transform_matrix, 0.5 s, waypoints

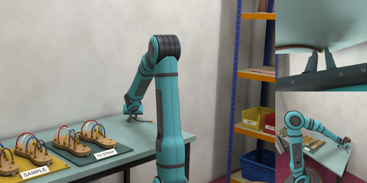R 716 -305 16, 61 -50 -62, 63 78 0, 20. Camera -980 1003 627, 77 -61 -21, -62 -79 1
matrix: -0.481 0.629 0.611 0.716 0.386 0.777 -0.496 -0.305 -0.787 -0.003 -0.617 0.016; gripper: 0.020

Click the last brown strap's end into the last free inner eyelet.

matrix: -0.481 0.630 0.610 0.716 0.387 0.777 -0.497 -0.305 -0.787 -0.003 -0.617 0.018; gripper: 0.000
